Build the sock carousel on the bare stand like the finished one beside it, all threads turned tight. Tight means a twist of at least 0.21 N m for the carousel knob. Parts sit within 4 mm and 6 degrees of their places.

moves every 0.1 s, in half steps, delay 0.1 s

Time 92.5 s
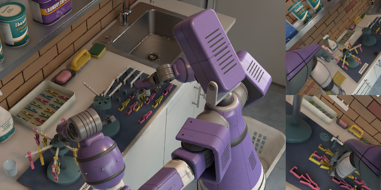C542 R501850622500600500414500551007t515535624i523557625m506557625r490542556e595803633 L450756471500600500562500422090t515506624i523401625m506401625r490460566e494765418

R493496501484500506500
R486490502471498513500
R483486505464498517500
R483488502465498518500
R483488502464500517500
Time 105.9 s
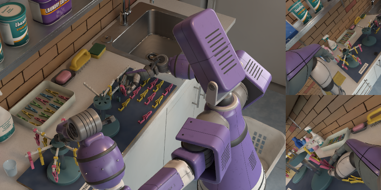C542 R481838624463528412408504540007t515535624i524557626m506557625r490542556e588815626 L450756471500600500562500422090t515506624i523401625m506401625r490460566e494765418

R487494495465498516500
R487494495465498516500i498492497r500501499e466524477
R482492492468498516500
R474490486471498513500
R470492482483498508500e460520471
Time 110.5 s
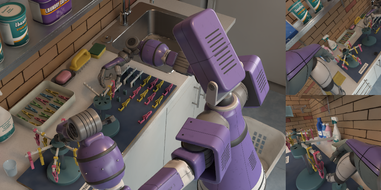C542 R464834627495576435403481485036t514521624i523572626m506572625r490540566e547796622 L450756471500600500562500422090t515506624i523401625m506401625r490460566e494765418

R489516494535486503500
R489518494535486503500e504494507
R489520494537486504500e503494506
R490518495535486503500e504498504
R490518495535486503500
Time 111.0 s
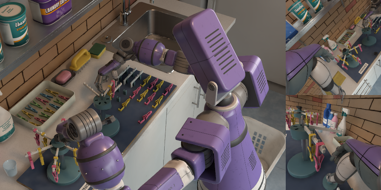C542 R461839627500591459406486468036t514521624i523572626m506572625r490540566e547795623 L450756471500600500562500422090t515506624i523401625m506401625r490460566e494765418

R492522494535486503500
R489520494537486504500
R490524493535486503500
R490530493532486503500
R494534497521492502500
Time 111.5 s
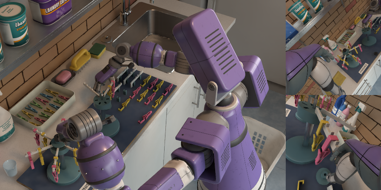C542 R458846626501600493412497452036t514521624i523572626m506572625r490540566e548796623 L450756471500600500562500422090t515506624i523401625m506401625r490460566e494765418

R499534499508496500500
R500522500
R500508500500500500500
hold
R500500500
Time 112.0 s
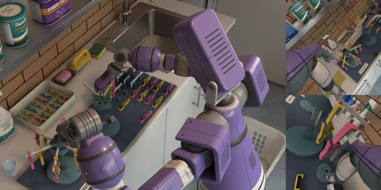C542 R458851626500600500414500449036t514521624i523572626m506572625r490540566e548797622 L450756471500600500562500422090t515506624i523401625m506401625r490460566e494765418

R500502500
R500520500
R500540500
R500544500
R499536501
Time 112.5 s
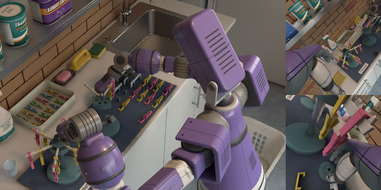C542 R458858626500600500414500450036t514521624i523572626m506572625r490540566e546800620 L450756471500600500562500422090t515506624i523401625m506401625r490460566e494765418

R501520501
hold
R500500500
hold
hold
Rt501503500i500497500m500497500
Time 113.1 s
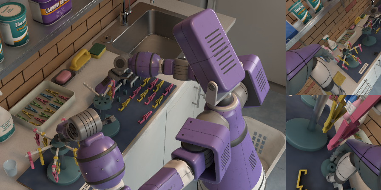C542 R458860626500600500414500450036t514521624i523572626m506572625r490540566e546801619 L450756471500600500562500422090t515506624i523401625m506401625r490460566e494765418

Rt501505500i500495500m500495500
Ri500495500
Rt500504500i500494500m500495500
Rt500503500i500494500m500495500
Rt500503500i500494500m500495500
Rt500504500i500494500m500495500
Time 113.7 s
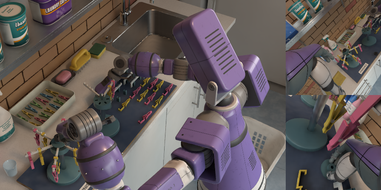C542 R458860626500600500414500450023t515527624i523564626m506565625r490540566e546801619 L450756471500600500562500422090t515506624i523401625m506401625r490460566e494765418

Rt500499500i500498500m500495500
Rt500501500i500498500m500499500
Rt500507498i500496498m500498498r500500499
Rt501514497i499494498m500497498r500500497
Rt501512497i499495498
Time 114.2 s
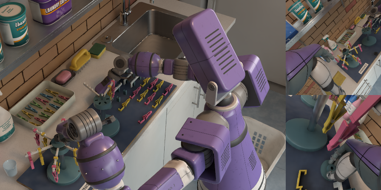C542 R458860626500600500414500450018t515528624i524560625m506561625r490540566e546801619 L450756471500600500562500422090t515506624i523401625m506401625r490460566e494765418

R500498500m500495498r500500497
R500486500i499494498r500500497
R500470500
R500458500t501511497r500500497
R500454500r500501497
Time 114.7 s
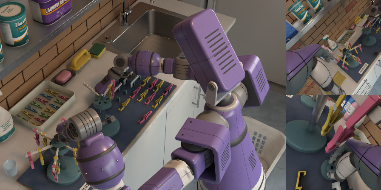C542 R458856626500600500414500450017t515529624i524560625m506562625r490540561e547799621 L450756471500600500562500422090t515506624i523401625m506401625r490460566e494765418

R500462500
R500474500t501512497m500494498r500501497
R500488500r500501498
Rr500501498
Ri499493498r500501499
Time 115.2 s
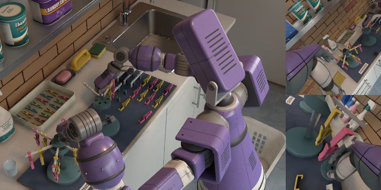C542 R458849626500600500414500450017t515529624i524560625m506562625r490542557e548797622 L450756471500600500562500422090t515506624i523401625m506401625r490460566e494765418

Rt501513497r500501499
R503498503t501513496
R515492516t501514496m499493497e516492515
R531484531e532490525 Le506496495
R552476547e548490532
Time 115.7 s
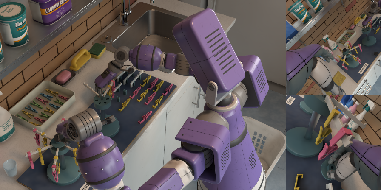C542 R460848628500600500414500450016t515530624i524560625m506562625r490543556e551796625 L450756471500600500562500422090t515506624i523401625m506401625r490460566e494765418

R569474554e564492537
R582484533500500500500
R589500502500500500500
R588512468
R577524445
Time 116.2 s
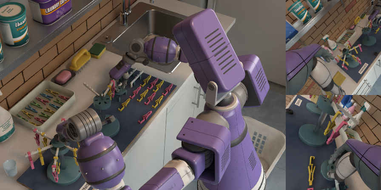C542 R479844635499600501414500450016t515530624i524560625m506562625r490543556e573796634 L450756471500600500562500422090t515506624i523401625m506401625r490460566e495764418

R566534436
R556540440
R536550462
R516554485
R503546497e499510496
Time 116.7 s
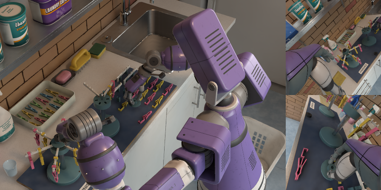C542 R493855622500600501414500450016t515530624i524560625m506562625r490543556e586800635 L450756471500600500562500422090t515506624i523401625m506401625r490460566e495765418

R500530500
R500512500
hold
hold
hold
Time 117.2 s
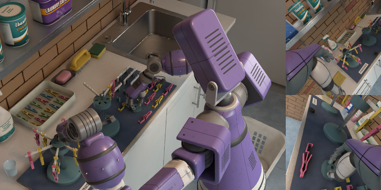C542 R494860622500600500414500450016t515530624i524560625m506562625r490543556e586801634 L450756471500600500562500422090t515506624i523401625m506401625r490460566e495764418

Rt501510497i498494498m500495498
Rt500504499i499498499m500498499
Rt500499500i500501500m500501500
Rt500499500
Rt500498500i500502500m500502500
Rt500498500i500503500m500503500
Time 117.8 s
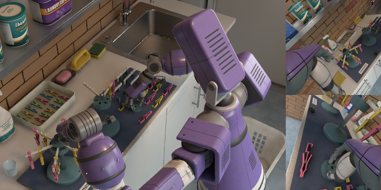C542 R494860622500600500414500450020t515527624i524561626m506563625r490543556e586801634 L450756471500600500562500422090t515506624i523401625m506401625r490460566e495765418

Rt500495500i500507500m500506500r500499502
Rt500490500i500513500m500511500r500499505
Rt500485500i500517500m500515500r500497506
Rt500483500i500518500m500517500r500498507
Rt500482500i500518500m500518500r500499505
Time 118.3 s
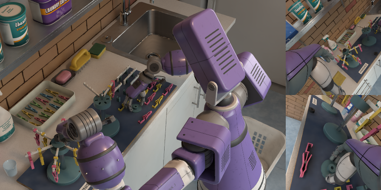C542 R494860622500600500414500450053t515512624i524580626m506580625r490540562e586801634 L450756471500600500562500422090t515506624i523401625m506401625r490460566e495765418

Rt500482500i500518500m500518500r500500504
Rt500487500i500514500m501514500
hold
Rt500498500
Rm500501500
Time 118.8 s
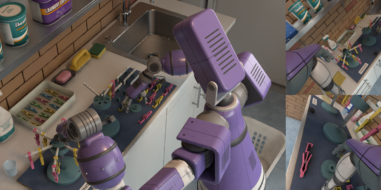C542 R494860622500600500414500450091t515494624i524600626m507599625r490540566e586801634 L450756471500600500562500422090t515506624i523401625m506401625r490460566e495765418

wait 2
R500498500
hold
R499494501
R500480500
R497458497
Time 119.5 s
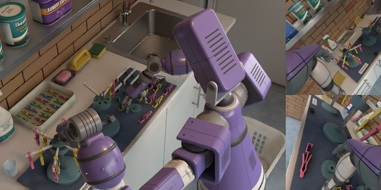C542 R494859622500600500414500450091t515494625i524600626m507599626r490540566e586800635 L450756471500600500562500422090t515506624i523401625m506401625r490460566e495765418

R488434490500498500500
R480414481500496500500
R470400473500492500500
R467398470500492500500
R464392470500492500500
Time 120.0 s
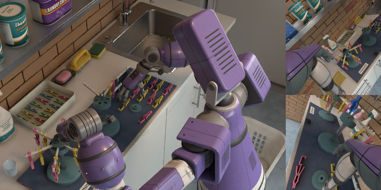C542 R489839618499600500416500446091t515494625i524600626m507599626r490540566e580794636 L450756471500600500562500422090t515506624i523401625m506401625r490460566e495765418

R467394470499494499500
R466394469499494499500e445460499
R465400467500492500500
R456406461500492500500
R447420454500492500500
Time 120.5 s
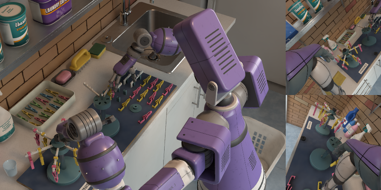C542 R480812610500600500419500441091t515494625i524600626m507599626r490540566e565785635 L450756471500600500562500422090t515506624i523401625m506401625r490460566e495764418

R432458441500492500500
R422500433500492500500
R425532436500492500500
R436542445500494500500
R462544464
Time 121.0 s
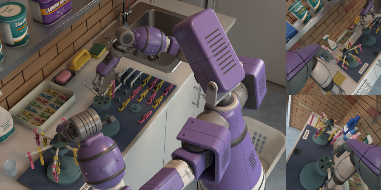C542 R462808595501600500424501435091t515494625i524600626m507599626r490540566e545784625 L450756471500600500562500422090t515506624i523401625m506401625r490460566e495765418

R485538487
R499524499
hold
hold
hold
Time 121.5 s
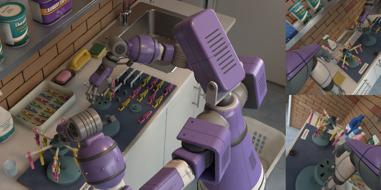C542 R459814591500600500424500435091t515494625i524600626m507599626r490540566e544786623 L450756471500600500562500422090t515506624i523401625m506401625r490460566e495764418

R501520501e506504503
R500540503e510514502
R500546503
R501536501
R500520500
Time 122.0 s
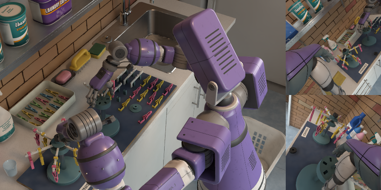C542 R459821592500600500424500435091t515494625i524600626m507599626r490540566e545789623 L450756471500600500562500422090t515506624i523401625m506401625r490460566e495764418

hold
hold
hold
Rt500504500i499496500m500496500
hold
Rt500504500m500496500
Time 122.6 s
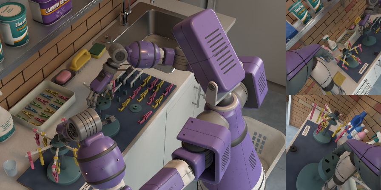C542 R459823592500600500424500435086t515496625i524597626m506597626r490540566e545790623 L450756471500600500562500422090t515506624i523401625m506401625r490460566e495764418

Rt500504500i500497500m500495500
Rt500504500i500497500m500495500
Rt500504500i500497500m500495500
Rt500503500i500497500m500495500
Rt500503500i500497500m500495500
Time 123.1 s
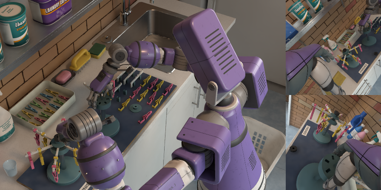C542 R459823592500600500424500435073t515503625i523592626m506590626r490540566e545790623 L450756471500600500562500422090t515506624i523401625m506401625r490460566e495764418

Rt500503500i500497500m500495500
Rt500499500i500497500m500501500
Ri500497500m500501500
Ri500497500
Ri500501500m500499500
Rt501518500i500493500m500491499r500500499
Rt502537496i499484500m500482497r500500497
Rt503548490i499477498m499476495
R500496500500504500500i498477498r500500497
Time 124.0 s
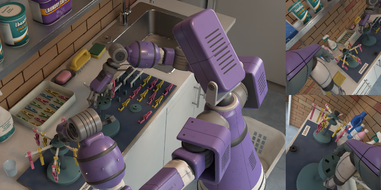C542 R459823592500600500424500435066t516506625i524587626m506588625r490540563e545790623 L450756471500600500562500422090t515506624i523401625m506401625r490460566e495764418

R500488500499510501500t503547488i498476497m499475494r500500497
R500486500500520503500m500475494
R500486500500530503500r500501497
R501486499501536501500i498476497r500501497
R500486497500538500500
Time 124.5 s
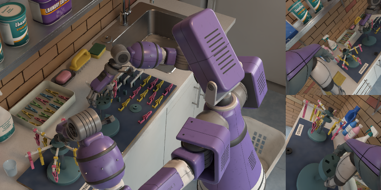C542 R459823592500600500414500448066t513507625i524587626m506588625r490541560e547790625 L450756471500600500562500422090t515506624i523401625m506401625r490460566e495765418

R500486497499538501500t506547488r500501497
R500488497499538501500
R501490499501538501500
R501490499501538501500
R504490499500538500500e499492501
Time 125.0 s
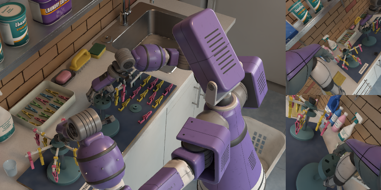C542 R459822592500600501401500484066t516507625i524587626m506587625r490542556e549791626 L450756471500600500562500422090t515506624i523401625m506401625r490460566e495764418

R503490497500538500500
R501490499500536500500
R500490497499536501500
R503490497500538500500
R503490497500538500500
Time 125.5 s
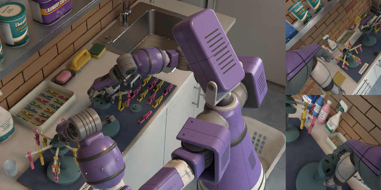C542 R459822592500600500402500518066t516507625i524587626m506587625r490542556e547791624 L450756471500600500562500422090t515506624i523401625m506401625r490460566e495764418

R503494497500532500500
R501502499500520500500
R501504499500508500500
hold
hold
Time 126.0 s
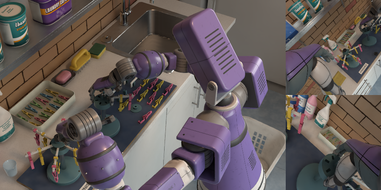C542 R459823592500600500406500533066t515507625i524587626m506588625r490542556e545792622 L450756471500600500562500422090t515506624i523401625m506401625r490460566e495764418

hold
Rt502540492i498479498m500478496r500501500
Rt501517499i499491500m500491499
Rt500499500i500501500m500501500r500499500
Rt500499500i500501500r500499500
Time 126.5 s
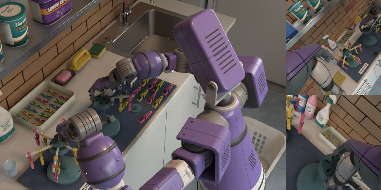C542 R459823591500600500406500533068t515506625i524588626m506589626r490543556e545792622 L450756471500600500562500422090t515506624i523401625m506401625r490460566e495764418

Rt500499500i500501500m500501500
Rt500498500i500501500m500501500
Rt500496499i500504500m500503500
Rt500490499i500511500m500510500r500499505
Rt500489499i500513499m500514499r500498506
Rt500493500i500508499m500509499r500498506
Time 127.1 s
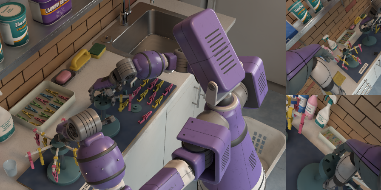C542 R459823591500600500406500533085t515498624i524598626m506597626r490541559e545792623 L450756471500600500562500422090t515506624i523401625m506401625r490460566e495764418

Ri499501500m500501500r500500505
Ri500497500m500496500r500500504
R500498500t500501500i500496500
R500480500
R500456500
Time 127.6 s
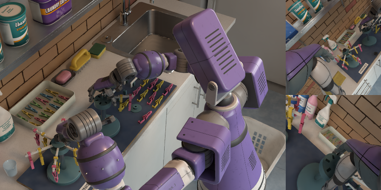C542 R459823591500600500406500533091t515494624i524599625m506600625r490540566e545791623 L450756471500600500562500422090t515506624i523401625m506401625r490460566e495764418

R500446500
R500456500
R500472500
Re497486503
hold
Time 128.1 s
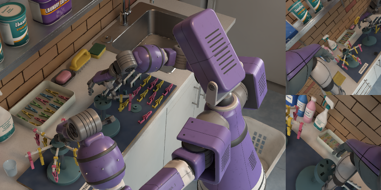C542 R459813591500600500406500533090t515494624i524599625m506599625r490540566e544786623 L450756471500600500562500422090t515506624i523401625m506401625r490460566e495764418

hold
R509490522500502500500t500503500i500497500m500498500
R519480547500504500500t500508500i500492500m500492500
R531470575500506500500t500513500i500487500m500488500
R539468589500506500500t500513500i500487500m500488500
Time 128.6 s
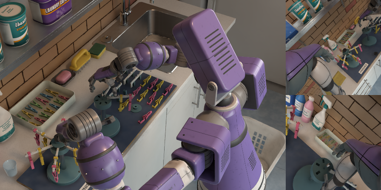C542 R462810597500600500406500535080t515500624i524593625m506595625r490540566e549785627 L450756471500600500562500422090t515506624i523401625m506401625r490460566e495765418

R543478599500506500500t500513500i500487500m500488500
R543496599500506500500t500512500i500487500m500488500
R543520597500508500500t500511500i500488500m500488500e568500530
R540538594501508499500t500510500i500488500m500488500
R537552588500506500500t500509500i500489500m500488500
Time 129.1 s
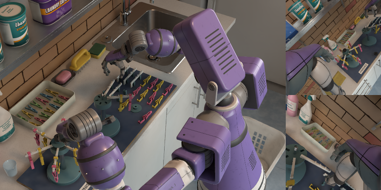C542 R473809623500600500409500541041t515518624i524573625m506575625r490540566e566784635 L450756471500600500562500422090t515506624i523401625m506401625r490460566e495764418

R536562586500506500500t500509500i500495500m500490500
R536562586500506500500t500508500i500496500m500495500
R536562586500506500500t500503500m500497500
R537564588500506500500i500499500m500499500
R536562584500506500500t500506498i499496499m500495499r500500499
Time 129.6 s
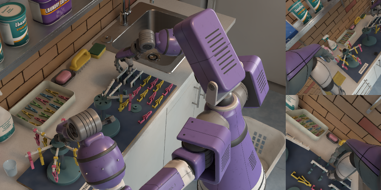C542 R482825645500600500411500545021t515529624i524564625m506564625r490540566e580788638 L450756471500600500562500422090t515506624i523401625m506401625r490460566e495764418

R536560584501506501500t500502500i500499500m500499500r500500501
R536562584501506501500t500505499i499497499m500498499r500501500e528504501
R532560576501506499500t500498501i500501501m500502501r500500501e520504501
R527556565501506499500
R517552539500504500500
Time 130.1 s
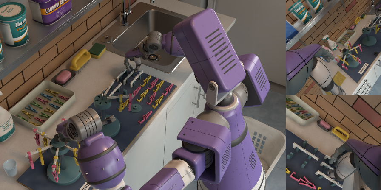C542 R491841666500600500413500550016t515532624i523562625m506562625r490540566e586791638 L450756471500600500562500422090t515506624i523401625m506401625r490460566e495765418

R506536516
R501524501
hold
hold
hold
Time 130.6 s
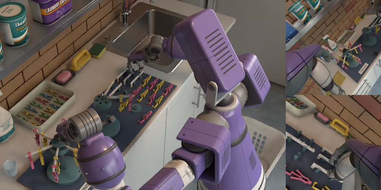C542 R493848670500600500414500551018t515530624i523563626m506563626r490540566e586793637 L450756471500600500562500422090t515506624i523401625m506401625r490460566e495765418

R500520500
R500540500
R500546500
R499536499
R500522500
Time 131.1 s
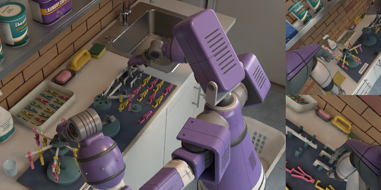C542 R493856670500600500414500551018t515530624i523563626m506563626r490540566e585796636 L450756471500600500562500422090t515506624i523401625m506401625r490460566e495765418

hold
R500500500
hold
Rt500503500i500496500m500496500
Rt500505500i500493500m500494500
Rt500505500
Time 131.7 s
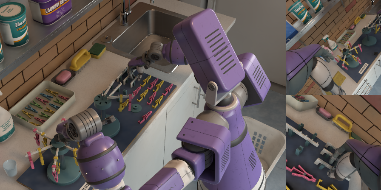C542 R493857670500600500414500551015t515531624i524561626m506561626r490540566e585796636 L450756471500600500562500422090t515506624i523401625m506401625r490460566e495765418

Rt500505500i500493499m500494499
Rt500505500i500493500m500494500
Rt500505500m500495500
Rt500502499i500498499m500500499
Rt500506498i499496498m500498498r500500499
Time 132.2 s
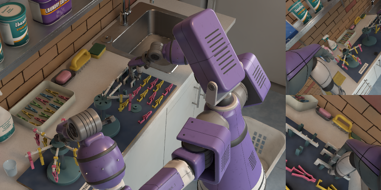C542 R493856670500600500414500551003t515536625i524553627m506554626r490540566e585796636 L450756471500600500562500422090t515506624i523401625m506401625r490460566e495765418

Rt501511496i499496497m500496497r500500497
Rt501514495i499495497m500495498
R501498499m500496498r500500497
R500484500t501513496i498493497m499495498r500500497
R500470500m499494498
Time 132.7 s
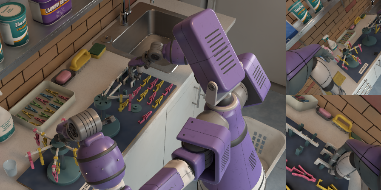C542 R493856670500600500414500551002t515537624i525554626m507554625r490540562e585796636 L450756471500600500562500422090t515506624i523401625m506401625r490460566e495765418

R500458500i498492497r500500497
R500454500
R500462500r500501497
R500474500
R500488500
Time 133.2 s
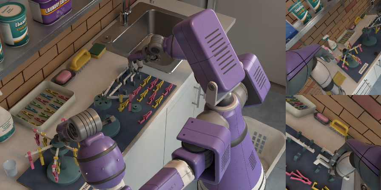C542 R493846670500600500414500551002t515537624i525553625m506554625r490541558e586792638 L450756471500600500562500422090t515506624i523401625m506401625r490460566e495765418

Rt502513496m500494497r500501498
hold
hold
R486482485503492497500r500501499
R471464472507482493500
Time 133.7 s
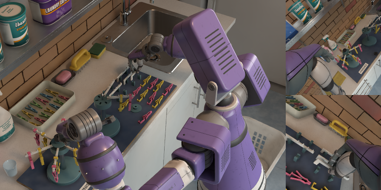C542 R492844669501600501413500549002t515537625i525553625m507554625r490542556e586792638 L450756471500600500562500422090t515506624i523401625m506401625r490460566e495765418

R455444457510474491500
R448436450510470491500
R446430447512468489500e446472498
R444428443512466489500
R446430444512466489500
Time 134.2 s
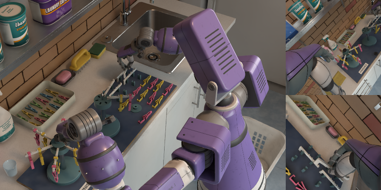C542 R481829658507599511404504527002t515537625i525553625m507554625r490543556e576788637 L450756471500600500562500422090t515506624i523401625m506401625r490460566e495765418

R446432444512466489500
R446432444513466491500
R447438443513466491500
R449444436512466489500
R452452430512466489500
